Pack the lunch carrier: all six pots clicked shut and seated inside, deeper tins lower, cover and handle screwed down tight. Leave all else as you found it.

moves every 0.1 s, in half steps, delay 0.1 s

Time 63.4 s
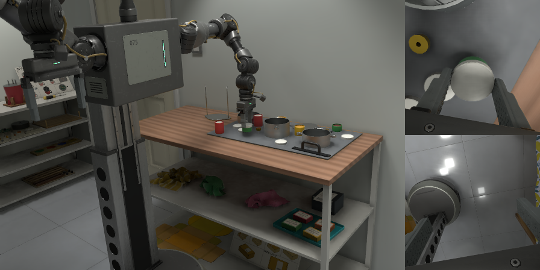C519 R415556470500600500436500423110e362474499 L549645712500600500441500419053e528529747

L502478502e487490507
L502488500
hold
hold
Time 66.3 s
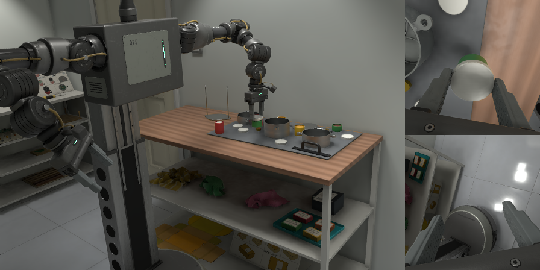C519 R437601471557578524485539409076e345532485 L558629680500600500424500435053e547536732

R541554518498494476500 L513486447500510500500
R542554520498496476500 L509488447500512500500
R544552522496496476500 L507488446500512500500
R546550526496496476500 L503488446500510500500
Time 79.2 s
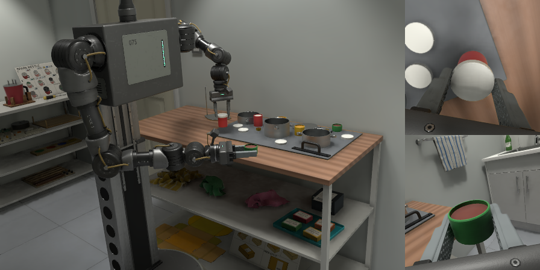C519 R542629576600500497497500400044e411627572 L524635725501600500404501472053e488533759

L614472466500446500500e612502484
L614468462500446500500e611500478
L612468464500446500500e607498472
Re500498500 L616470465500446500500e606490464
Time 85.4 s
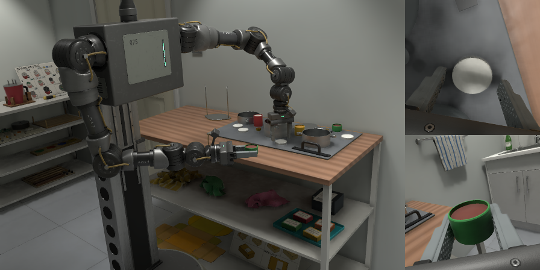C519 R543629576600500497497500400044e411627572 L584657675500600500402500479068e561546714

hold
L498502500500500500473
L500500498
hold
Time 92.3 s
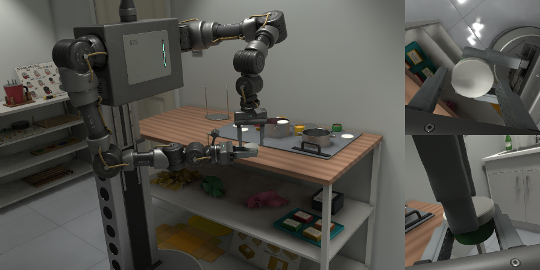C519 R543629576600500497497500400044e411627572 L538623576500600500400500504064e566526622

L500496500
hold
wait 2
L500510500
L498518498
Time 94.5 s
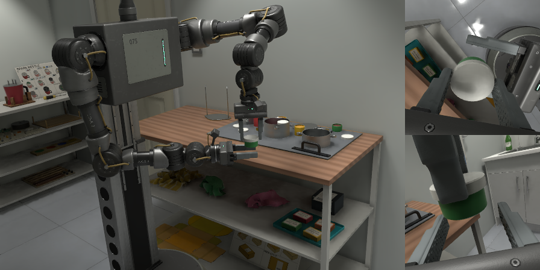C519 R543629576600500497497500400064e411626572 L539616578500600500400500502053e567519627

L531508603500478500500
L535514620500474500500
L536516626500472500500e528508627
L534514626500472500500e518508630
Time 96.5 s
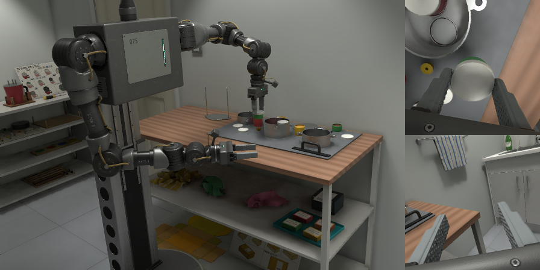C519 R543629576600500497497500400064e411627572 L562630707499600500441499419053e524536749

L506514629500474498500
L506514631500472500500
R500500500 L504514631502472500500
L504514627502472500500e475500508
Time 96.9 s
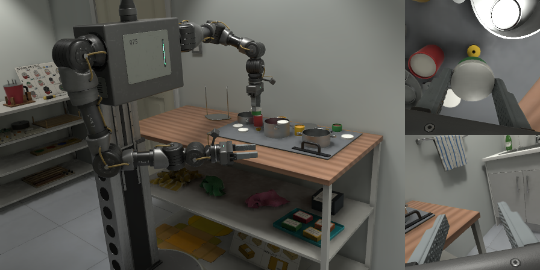C519 R543629576600500497497500400064e411627572 L563633734499600499458499409053e513534754

L507516621500474498500e489508507
L505518617500476498500e500508502
L505522597502480500500e513510493
L505524575502484500500
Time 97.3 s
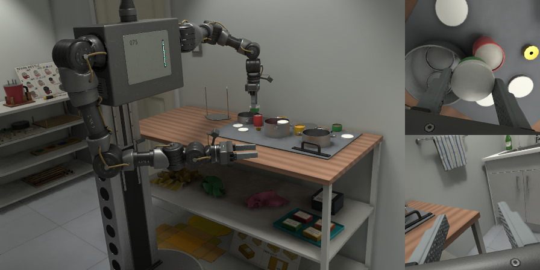C519 R543629576600500497497500400064e411627572 L564636760500600499475499403053e512536754

L503520551502490500500
L503514530502494498500
L501506514
L500502504500498500500
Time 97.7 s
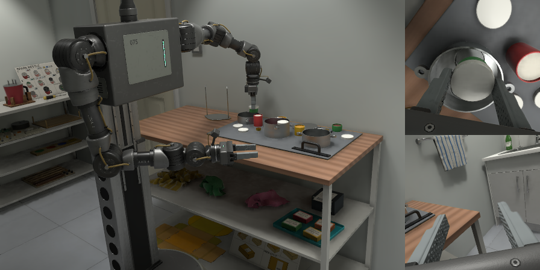C519 R543629576600500497497500400064e411627572 L565640769500600500482500402053e515538753

hold
hold
hold
hold
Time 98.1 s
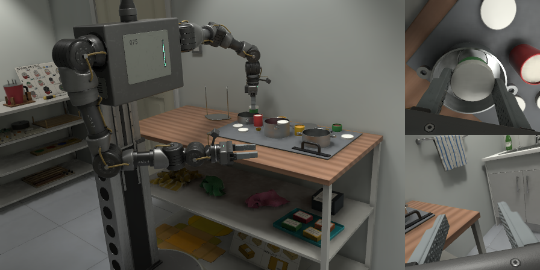C519 R543629576600500497497500400064e411627572 L565641770500600500483500401053e515538753

L498498500
hold
L498498498
hold
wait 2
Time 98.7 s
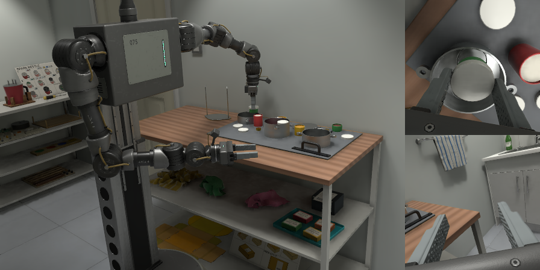C519 R543629576600500497497500400064e411627572 L565640769500600500483500402053e515538753

L500510500
L498524500
L500536500
L500540500
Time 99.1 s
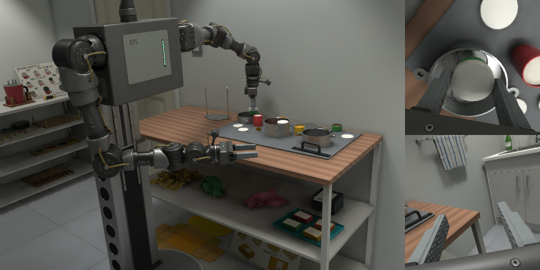C519 R543629576600500497497500400064e411627572 L564645769500600500483500401053e517539752

L500534500
L500526500
L500516498
L500512500
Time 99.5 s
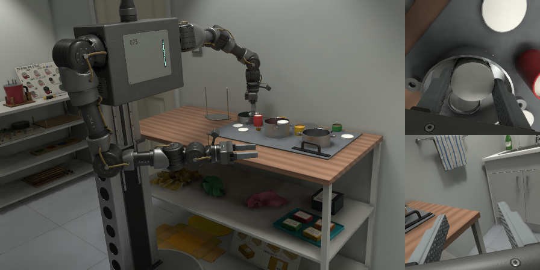C519 R543629576600500497497500400064e411627572 L565651769500600500483500402053e519542751

L498510500
L498510500
hold
hold
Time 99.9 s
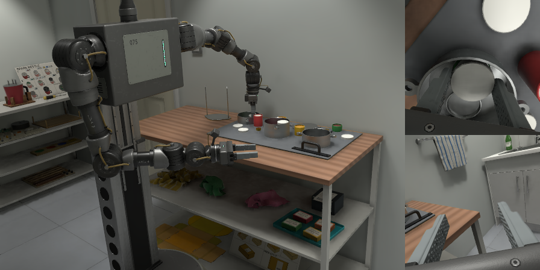C519 R543629576600500497497500400064e411627572 L564653769500600500483500401053e520543750

hold
L500502500500500500510
L500502500500500500508
hold
hold
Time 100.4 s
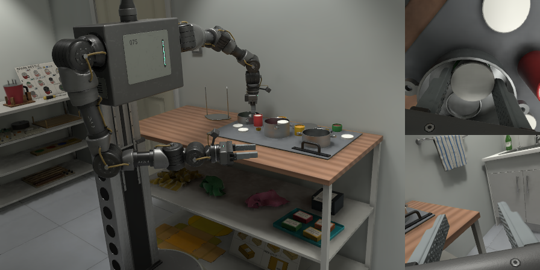C519 R543629576600500497497500400064e411627572 L564653769500600500483500401061e520543750

L500496500
L500482500
L498468500
L500454500e479482510
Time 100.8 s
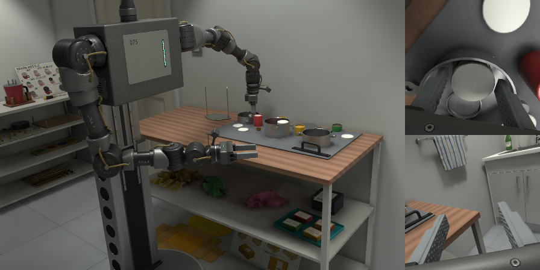C519 R543629576600500497497500400064e411627572 L565651769500600500483500402061e519541751

L500444500
L500452498
L498464500
L500482500
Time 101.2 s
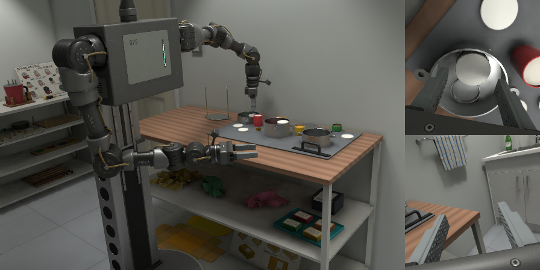C519 R543629576600500497497500400064e411627572 L564641769500600500483500401061e515537753

L500492500
hold
hold
hold
hold
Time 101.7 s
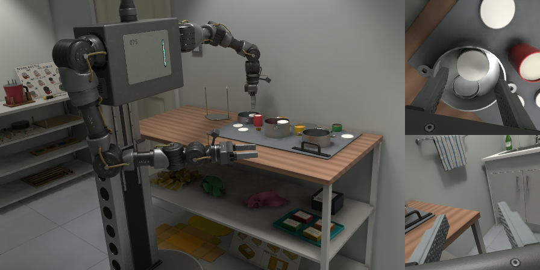C519 R543629576600500497497500400064e411627572 L564639770500600500483500401061e515537753

B503500500
B511500499
B522500499
B533500498
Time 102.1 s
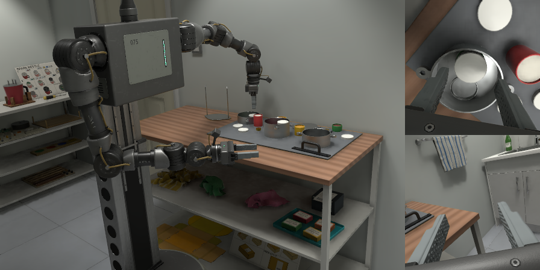C519 R545628574600500496496500400064e414627569 L567639767500600500483500402061e519537750

B544500498
B552500497
B559500496
B563500496
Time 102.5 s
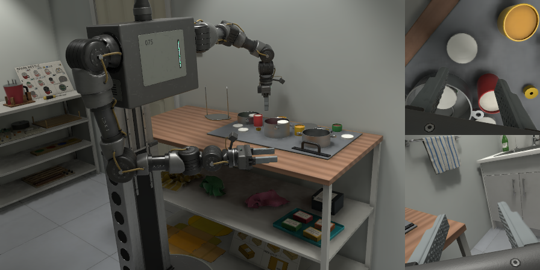C519 R562629559600500496496500400064e431627555 L586639752500600500482500402061e536537735

B565500496
B565500496
B565500496
B559500497
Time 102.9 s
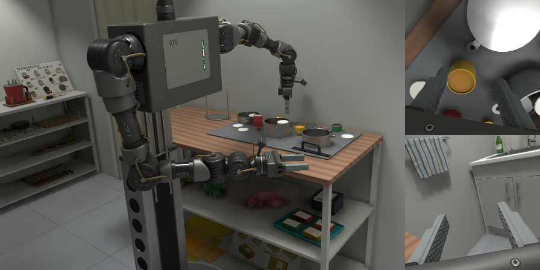C519 R584629539600500495495500400064e452627537 L609639732500600500481500402061e559537716

B553500497
B545500497
B535500498
B525500499
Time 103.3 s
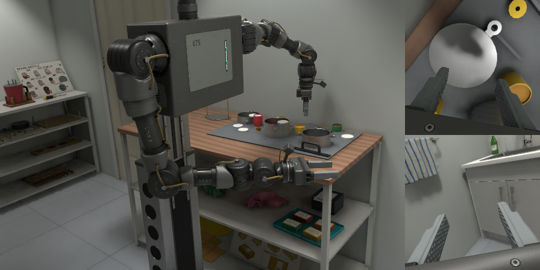C519 R599629525600500494494500400064e467627524 L626639717500600500480500402061e576537702

B513500499
hold
hold
hold
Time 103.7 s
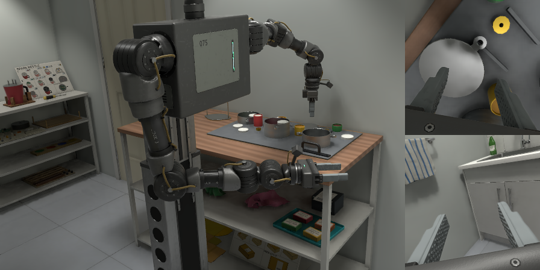C519 R601629523600500494494500400064e469627522 L629639715500600500480500402061e579537700

hold
hold
L507502487500486500507
L512504475500470500500
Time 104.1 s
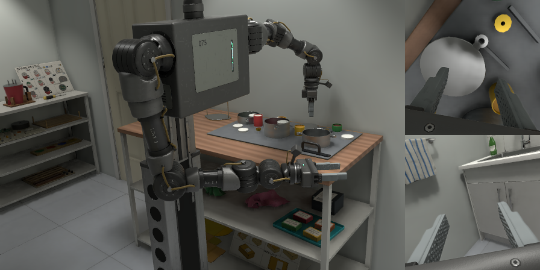C519 R601629523600500494494500400064e469627522 L629639714500600500483500401061e578537700

L520508456500450500500
L529512442500436500500
L543514432500422500500e530532485
L550514432500412500500
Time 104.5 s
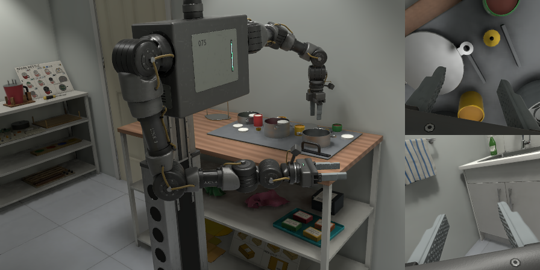C519 R601629523600500494494500400064e469627522 L635642704500600500527500404068e582541698

L556514437500410500500
L558514441500408500500
L561514445500408500500e575482455
L561512445500410500500e583470447
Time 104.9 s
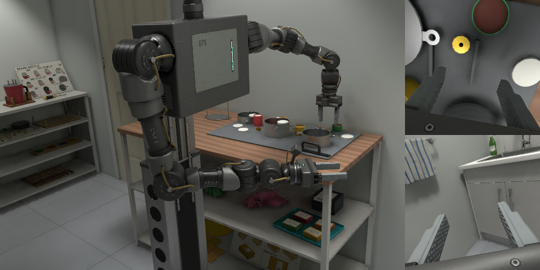C519 R601629523600500494494500400064e469627522 L647645691500600500580500439068e595543691

L557514447500414500500e580472443
L553512449500420500500
L542510460500434500500
L533508467500448500500e536500461
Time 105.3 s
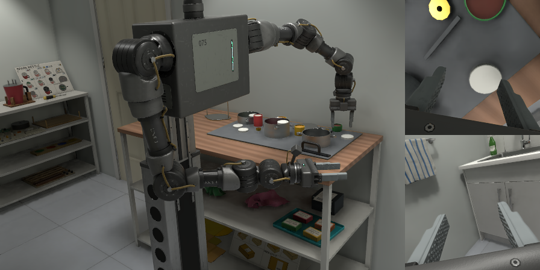C519 R601629523600500494494500400064e469627522 L658648681500600500600500491068e609538679

L522506478500462500500e523508474
L516504483498474500500e514508483
L509502493500486500500e505504490
hold
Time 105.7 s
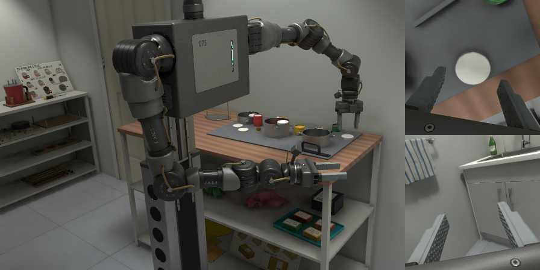C519 R601629523600500494494500400064e469627522 L661649678499600500599501511068e613539675

hold
hold
hold
L498514500
L496530500500500498500
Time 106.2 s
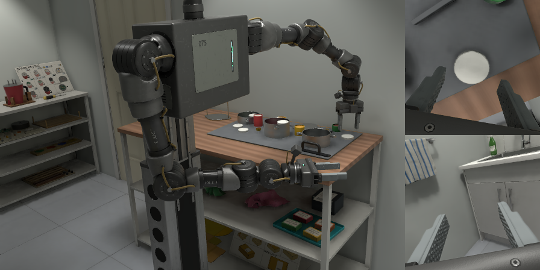C519 R601629523600500494494500400064e469627522 L662649678500600500599500512068e613540675

L496538502
L498536500e509522487
L500530500e507524489
L498524500e505514490
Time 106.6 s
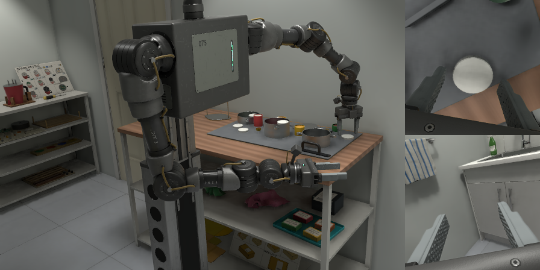C519 R601629523600500494494500400064e469627522 L661656678500600500599500512068e615544672

L500512500e505508494
L500502500498500500473
hold
hold
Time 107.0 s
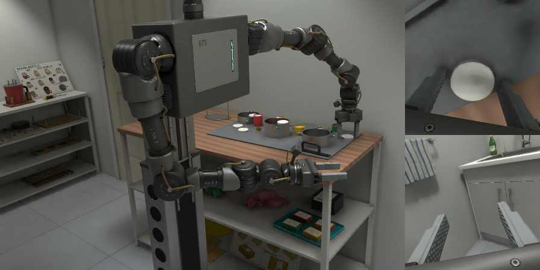C519 R601629523600500494494500400064e469627522 L661659678500600500599500512068e616545671

hold
hold
hold
L500496498
L500482500
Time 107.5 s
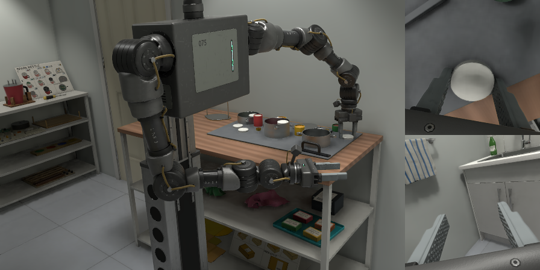C519 R601629523600500494494500400064e469627522 L661659678500600499599500512053e615544671

L500464502500498500500
L499456508500482500500
L499456516500464500500
L495466530500442500500
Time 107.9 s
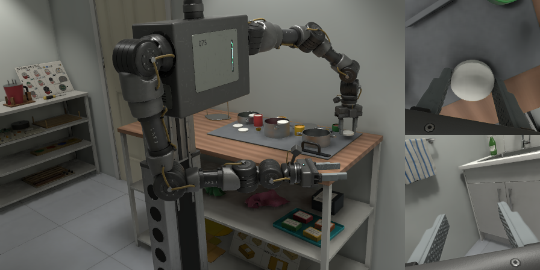C519 R601629523600500494494500400064e469627522 L661652679500600500598500520053e612541676

L496474538500426500500
L496482542500416500500
L496482546500408500500
L496482546500406500500
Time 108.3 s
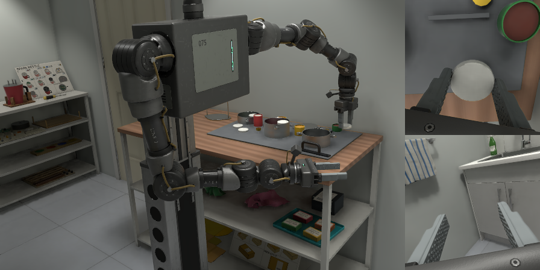C519 R601629523600500494494500400064e469627522 L660647687501600500574500567053e609539679

L496482546500408502500
L496482546500408500500
L496482546500408500500
L496482544500412500500
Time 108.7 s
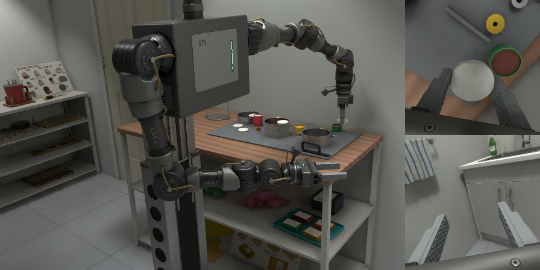C519 R601629523600500494494500400064e469627522 L659643696500600500516500599053e608539680

L496484540500418500500
L497488532500432500500
L498490526500444500500
L498492518502460500500
